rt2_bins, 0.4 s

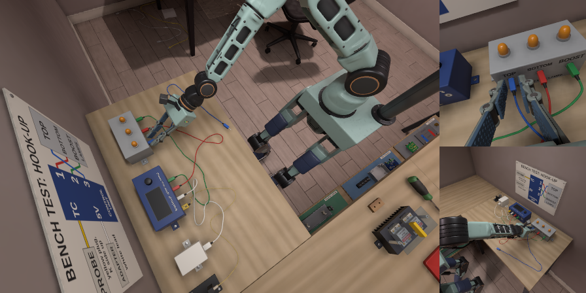R 683 -260 60, 78 -2 -62, -2 -100 1, 24. Camera 682 101 744, -26 -28 -93, -84 54 7

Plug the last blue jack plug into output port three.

0 108 129 145 128 128 128 211
